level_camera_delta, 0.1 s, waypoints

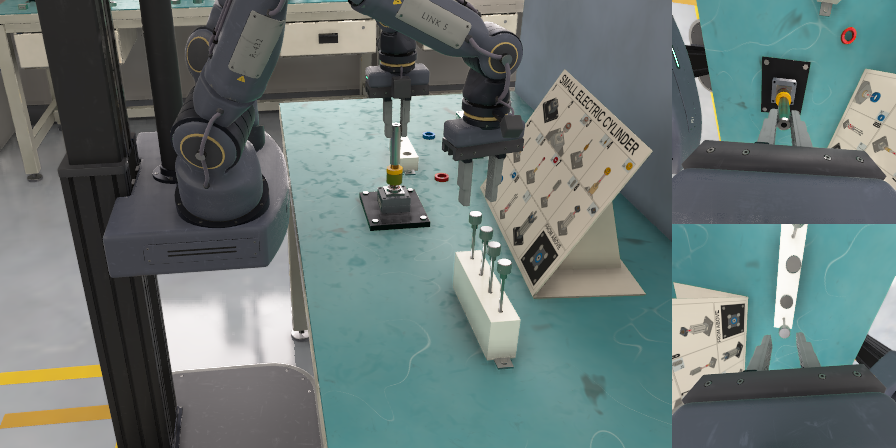R 212 496 996, 0 100 0, -95 0 -31, 35. L 107 505 1295, 0 100 0, 99 0 14, 19. Base. Camera 680, -1 48 88, 100 1 0

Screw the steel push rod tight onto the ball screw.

R501499500500501500500 L500504500501500500482 B500501500
